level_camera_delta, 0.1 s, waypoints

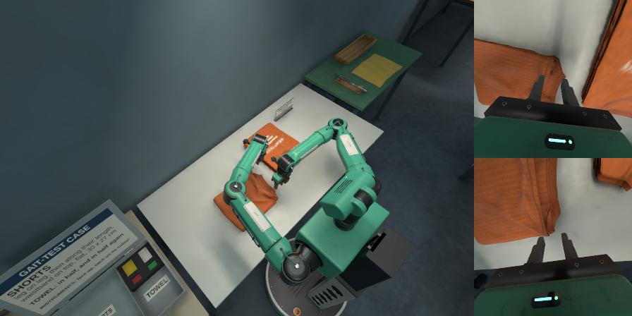R 187 1317 704, -10 99 -9, 76 13 64, 35. L 56 1314 849, -11 99 -8, 75 14 64, 35. Base. Camera 2240, -3 82 56, 100 4 0

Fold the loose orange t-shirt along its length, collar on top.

R500502503497500503498 L498500502500497500500 B500500500
